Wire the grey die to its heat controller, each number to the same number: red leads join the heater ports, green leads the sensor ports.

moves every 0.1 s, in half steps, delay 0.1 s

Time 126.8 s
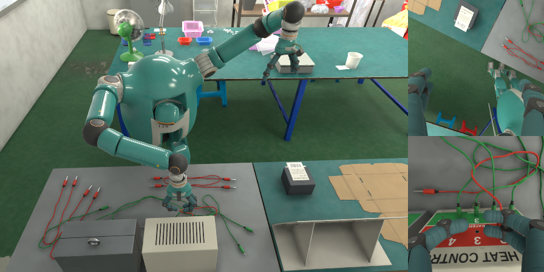C541 R475734404501600490600500507019t500481630i512517631m488517631e405658431 L578636499500600501410500456126t500575645i512426647m488426647e569613564

R377532498496502500500e391496511
R383532497494502501500e399498518
R407532497e421500518
R432536499498500500500
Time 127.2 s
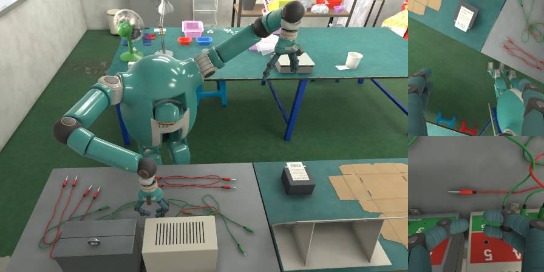C541 R448740404501599486600500505019t500481630i512517631m488517631e381657433 L577636499500600500410500456126t500575645i512426647m488426647e569612565

R464530497
R488518499
R498510500
R500504500
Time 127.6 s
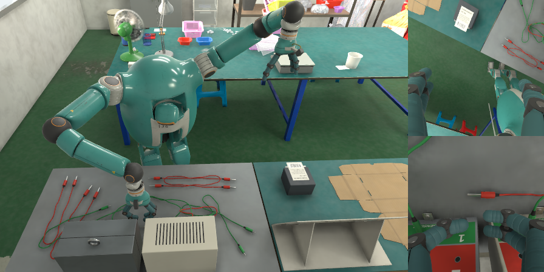C541 R439747404501599485600500506019t500481630i512517631m488517631e374659435 L577636499500600501410500456126t500575645i512426647m488426647e569613564

hold
hold
R501512494
R503526486
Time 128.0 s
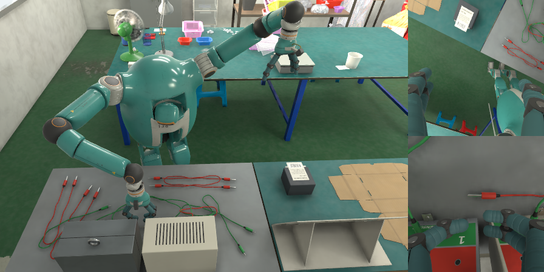C541 R439747404501599485600500505019t500481630i512517631m488517631e374659435 L577636499500600501410500456126t500575645i512426647m488426647e569613564

R502550478
R501566470
R502566478
R501554488498502500500
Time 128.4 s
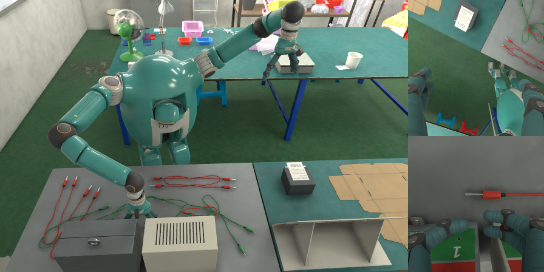C541 R439755400501599486600500505019t500481630i512517631m488517631e378665434 L577636499500600501410500456126t500575645i512426647m488426647e569613564

R500534496
R500518502
R501506512e500496500
R498504524e494490501
